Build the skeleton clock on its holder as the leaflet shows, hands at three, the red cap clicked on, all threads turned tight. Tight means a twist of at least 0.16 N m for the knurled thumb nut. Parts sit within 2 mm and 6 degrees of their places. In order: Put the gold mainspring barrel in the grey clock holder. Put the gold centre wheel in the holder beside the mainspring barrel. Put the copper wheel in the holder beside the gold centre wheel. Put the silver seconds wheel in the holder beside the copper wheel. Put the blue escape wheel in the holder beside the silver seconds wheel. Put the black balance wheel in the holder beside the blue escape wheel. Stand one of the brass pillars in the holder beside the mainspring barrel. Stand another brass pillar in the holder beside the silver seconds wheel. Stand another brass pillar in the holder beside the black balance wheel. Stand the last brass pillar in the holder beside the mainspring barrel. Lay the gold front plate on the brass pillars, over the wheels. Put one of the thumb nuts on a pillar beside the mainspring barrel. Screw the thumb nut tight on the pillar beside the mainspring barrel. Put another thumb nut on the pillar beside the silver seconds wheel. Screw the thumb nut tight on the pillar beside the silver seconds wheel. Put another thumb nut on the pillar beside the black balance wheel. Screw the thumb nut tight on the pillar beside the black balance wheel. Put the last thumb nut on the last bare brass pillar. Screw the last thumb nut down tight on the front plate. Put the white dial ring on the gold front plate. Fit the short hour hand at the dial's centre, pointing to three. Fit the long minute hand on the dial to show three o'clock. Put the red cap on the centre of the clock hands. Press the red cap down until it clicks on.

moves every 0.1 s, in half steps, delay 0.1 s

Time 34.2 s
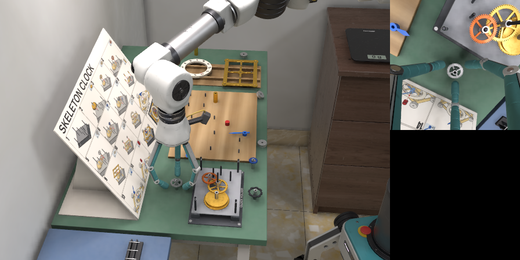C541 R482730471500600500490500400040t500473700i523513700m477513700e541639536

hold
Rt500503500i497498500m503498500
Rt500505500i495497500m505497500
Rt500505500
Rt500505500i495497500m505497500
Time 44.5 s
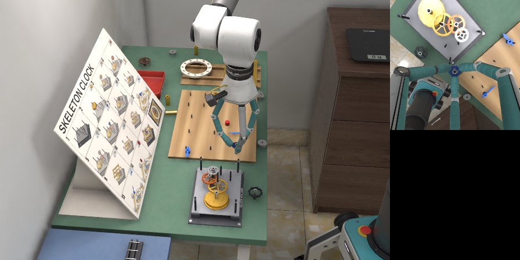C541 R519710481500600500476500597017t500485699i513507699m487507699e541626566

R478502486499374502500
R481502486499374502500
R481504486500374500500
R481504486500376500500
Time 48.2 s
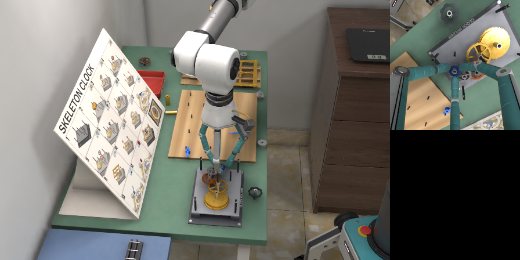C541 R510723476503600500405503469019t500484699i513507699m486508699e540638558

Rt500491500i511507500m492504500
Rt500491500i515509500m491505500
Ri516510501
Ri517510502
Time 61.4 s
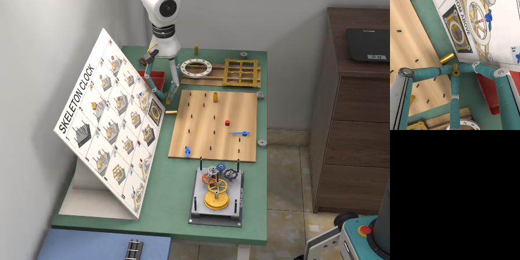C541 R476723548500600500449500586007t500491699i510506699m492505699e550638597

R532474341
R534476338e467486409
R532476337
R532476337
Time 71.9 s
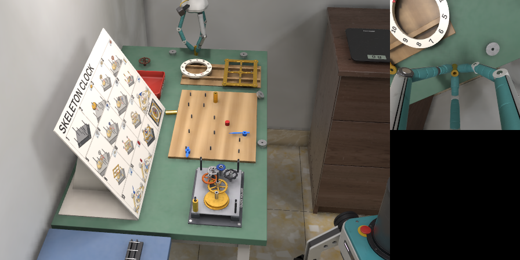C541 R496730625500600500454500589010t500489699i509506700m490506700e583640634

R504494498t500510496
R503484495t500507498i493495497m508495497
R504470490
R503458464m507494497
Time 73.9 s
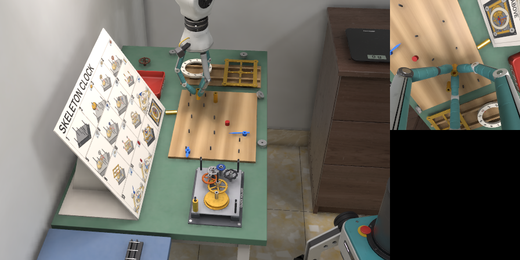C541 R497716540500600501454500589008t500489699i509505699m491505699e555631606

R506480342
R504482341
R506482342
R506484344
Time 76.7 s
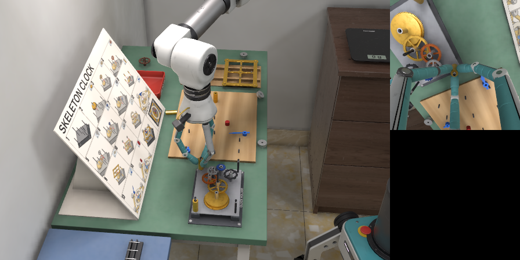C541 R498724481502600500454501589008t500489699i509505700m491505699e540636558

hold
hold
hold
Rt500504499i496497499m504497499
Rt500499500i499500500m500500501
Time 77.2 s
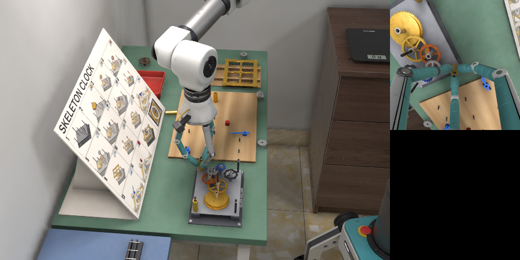C541 R498725481502600500454501589008t500489699i509505700m491505699e540637558

Ri501500500m499500500
R501496498t500498500i502501500m499501500
R501488498t500498500i502501500m498501499
R503474499t500498500i503501500m497501500
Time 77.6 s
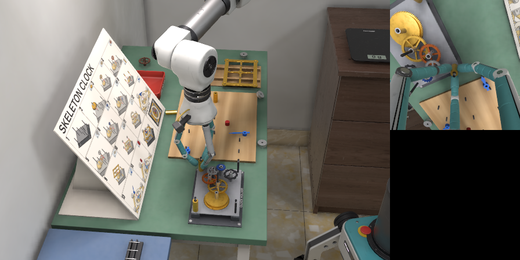C541 R497724481502600500454501589012t500486699i510506700m490506700e540637558

R504454509t500495500i506504500m494503500
R508438526t500496500m495503500
R511436558
R518446593502500501500
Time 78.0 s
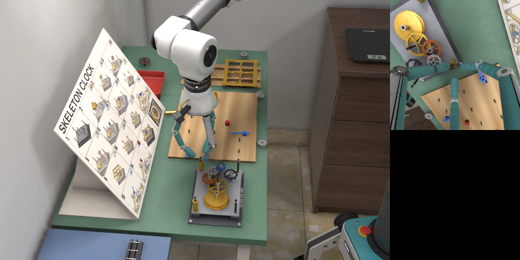C541 R498717483502600499454501589024t500482699i516509700m484509700e540634560

R521468626i500500499
R524486644
R526504649
R527514651500500500500e548504635
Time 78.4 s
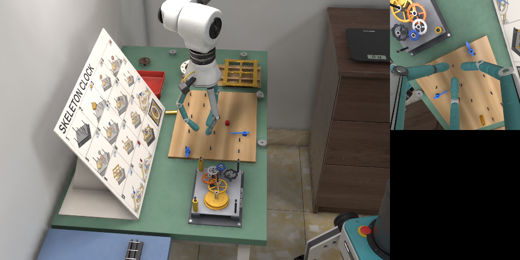C541 R501713503501600500454501589025t500481700i516509699m483509700e543630578

R526522649e554506627
R526526649502500501500
R527528648
R526528645
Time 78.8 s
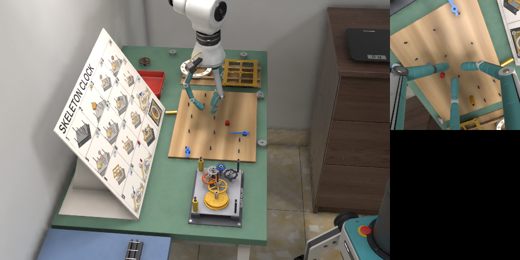C541 R504716528500600500454500589025t500481700i516509699m483509700e552630599

R524524632
R521520614
R515514587502500501500
R512510561
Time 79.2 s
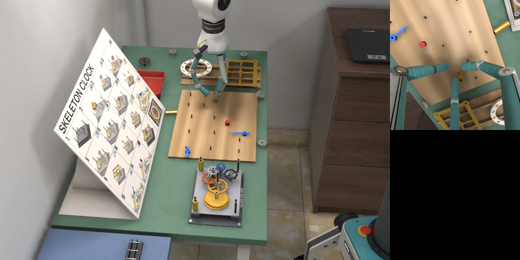C541 R508721550500600500454500589025t500481700i516509699m483509700e563633616

R508504533
hold
R503498502
hold
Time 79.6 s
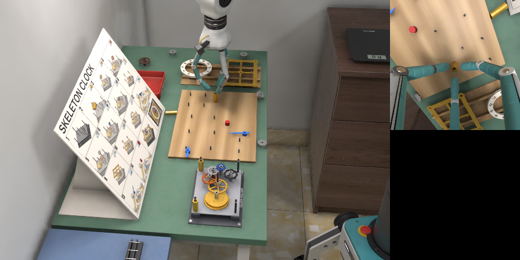C541 R509722556500600500454500589025t500481700i516509699m483509700e567634621

hold
R503506499
R504514500
R506524501
R504528500e500508500
R504526500e500504500
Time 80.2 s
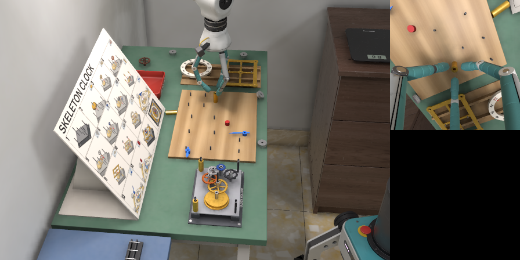C541 R509724556500600501454499589025t500481700i516509699m483509700e567635621

R503522499e500504500
hold
hold
hold
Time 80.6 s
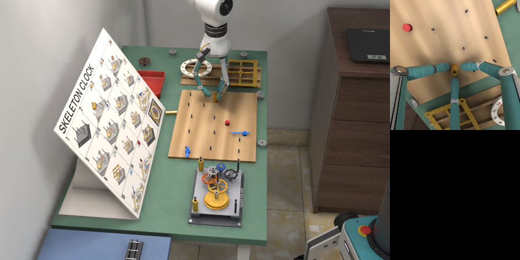C541 R509728557500600501454499589025t500481700i516509699m483509700e567636621

hold
Rt500503500i498499500m503499500
Rt500505500i496498500m505498500
Rt500505500
Rt500505500i496498500m505497500
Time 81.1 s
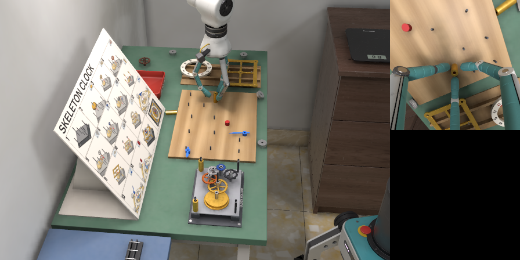C541 R509728557500600501454499589020t500484700i515509699m486508700e567636621

Rt500505500i496498500m505497500
Rt500505500i496498500m505497500
Rt500501500i496498500m505497500
Rt500504498i496497498m505497497
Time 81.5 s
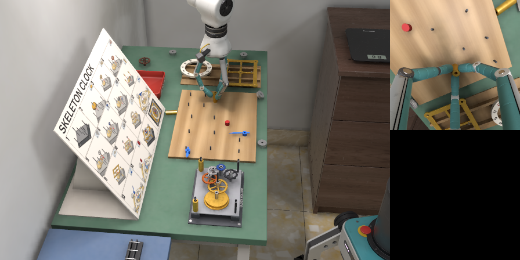C541 R509728557500600501454499589010t500489700i511507700m491506700e567636621

Rt500508497i491494496m510494495
Rt500510496i488493495m512494494
R502496497i488493495
R501486494
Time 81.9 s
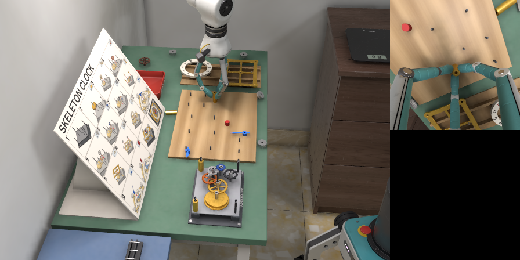C541 R509728557500600501454499589008t500491699i511506699m492504699e567636621

R504474486
R508466460
R512464430
R517466396
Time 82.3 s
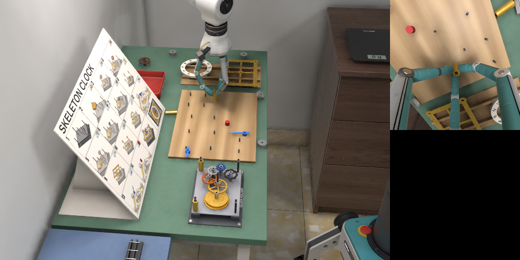C541 R510726555500600500454499589007t500491699i510506699m492504699e567635620

R520468369
R522468354e437482415
R524468346e437482405
R524466346e439480397
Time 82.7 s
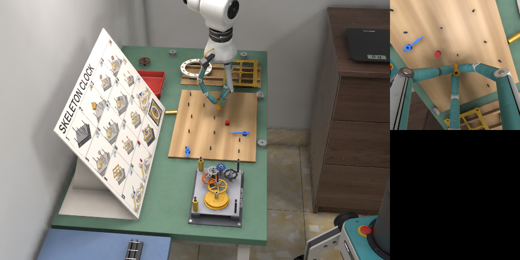C541 R512721536500600501454499589007t500491699i510506699m492504699e558633610

R525468344e444484393
R524468346e448488386
R525468344t500507498i487492495m512495496e455488383
R524468350e462488383
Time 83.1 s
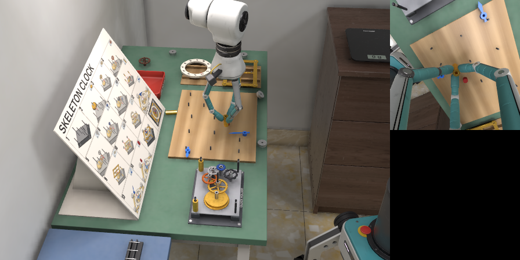C541 R516716511500600501454499589007t500491699i510506699m492504699e548629592

R523470359497500501500e470486385
R519476380e478494402
R516482404e485496421
R513496433
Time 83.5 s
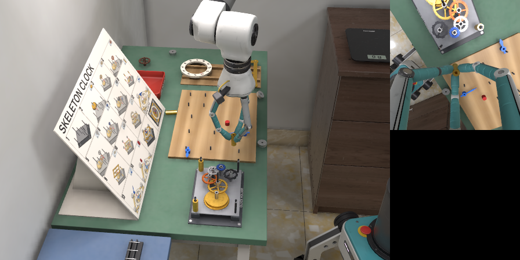C541 R519711488500600501454500589007t500491699i510506699m492505699e542627572

R509506459
R505508480
hold
hold
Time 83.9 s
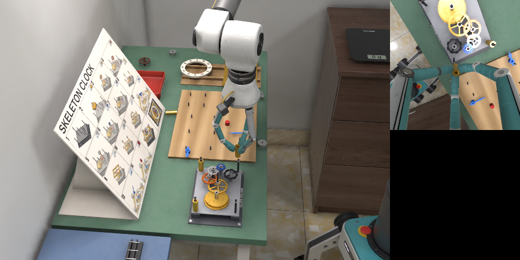C541 R520712479500600500454500589007t500491699i510506699m492505699e541627565

hold
R504500498503500502500
R505502496504500505500
R509504494506500506500
R508504495505500508500
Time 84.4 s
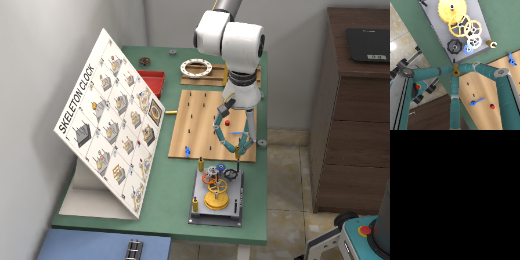C541 R520712479499600501454499589007t500491699i510506699m492505699e541627564

R507506497506500506500
R504508498i487493494m512496495
R504512498
R502516497
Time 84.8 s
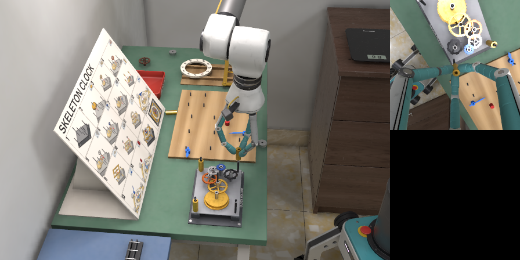C541 R521713478496600504454495589007t500491699i510506699m492505699e541626562

R501522498
R501528498
R503536499
R503540499
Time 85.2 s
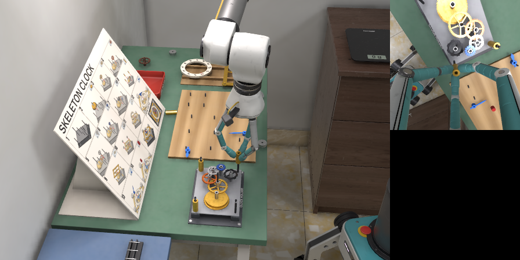C541 R521717478496600504454495589007t500491699i510506699m492505699e541628561

R503538499
R501530498
R503518499
hold
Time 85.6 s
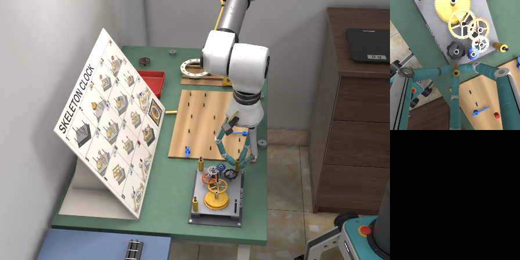C541 R521723478496600504454495589007t500491699i510506699m492505699e540631561

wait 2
R501500498t500506498i490495496m508497497
Rt500502499i497498499m503499499
Rt500499500i501500500m499500500
R503496499t500499500i501500500m499501500
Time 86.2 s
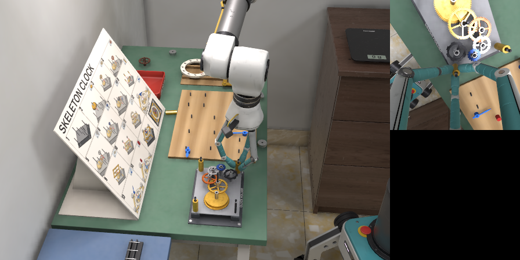C541 R521725478496600504454495589009t500490699i511506699m492505699e540632561

R503486499t500498500i502501500m499501500
R502472501t500498500i502501500m498501500
R495450509t500494500i505503500m494503500
R485432524t500488500i509506500m489506500
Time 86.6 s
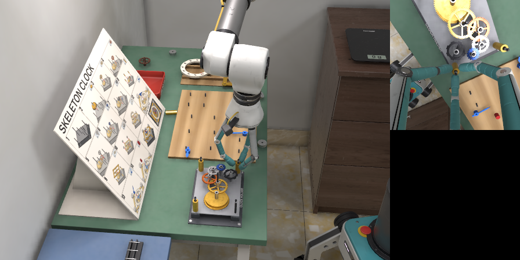C541 R521722479496600504454495589014t500488699i513508699m490506699e540631561

R463428552498498499500i508505500
R443432585499496497500i504502500
R425450611498496496500
R415466626499494497500
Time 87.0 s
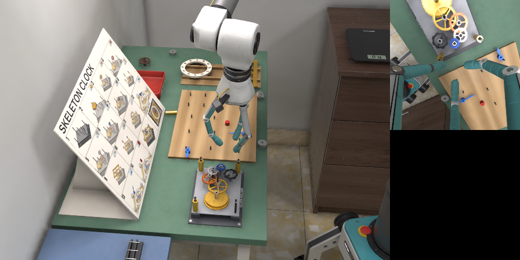C541 R515712488496600503453495588035t500476699i521512699m480512699e542627568

R413482630499494497500e523504589
R412492631499494497500e524506580
R412500631499494497500e523510570
R411504633
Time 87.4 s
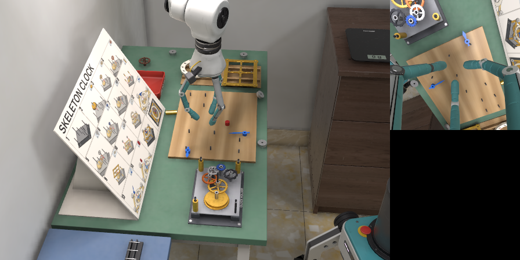C541 R500709509498600502450497587035t500476699i521512699m479512699e545627583

R413506630498496499500
R416506625498496499500
R430506607498496499500
R442510587500496500500
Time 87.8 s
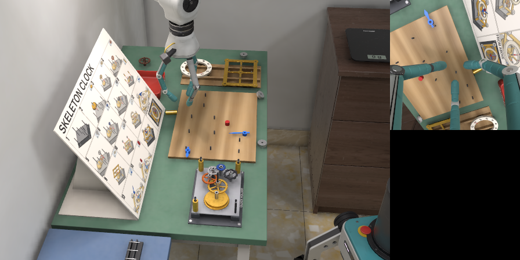C541 R486710530500600500448499585035t500476699i521512699m479512699e548629592

R461520560500496500500
R473524540
R487520520
hold
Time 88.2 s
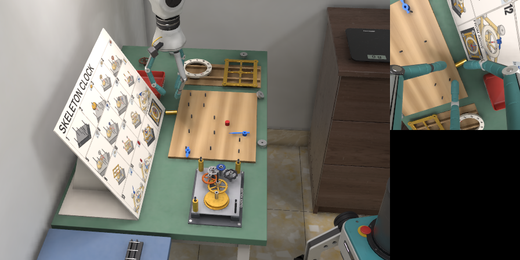C541 R479713541500600500446500584035t500476699i521512699m479512699e549632595

R501502503
hold
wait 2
Rt500506500i483490495m505497500
Ri481489493
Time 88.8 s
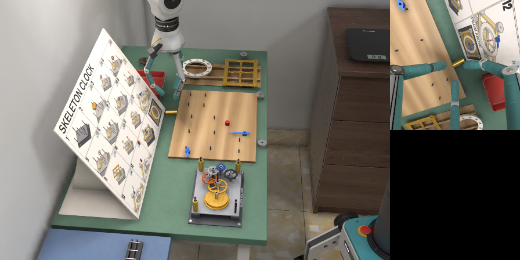C541 R478714542500600500446500584035t500476699i521512699m479512699e549633595

Ri481489492
Ri482490491m502499500
Ri482490490
Ri483490489
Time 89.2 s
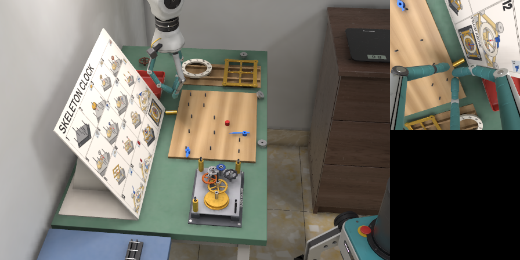C541 R478714542500600500446500584013t500482699i498499690m484509699e549633595

Ri484491488
Ri485491487
Ri485492486
Ri488493487
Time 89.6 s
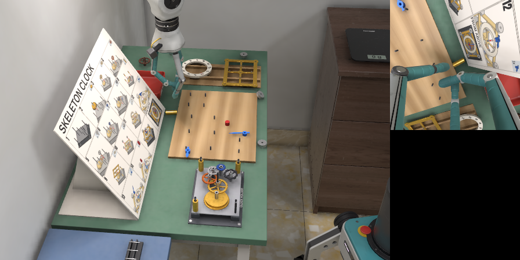C541 R478714542500600500446500584029t500482699i476486675m485509699e549633595

Ri492496489
Ri496497491
Ri498499492
Ri498499492
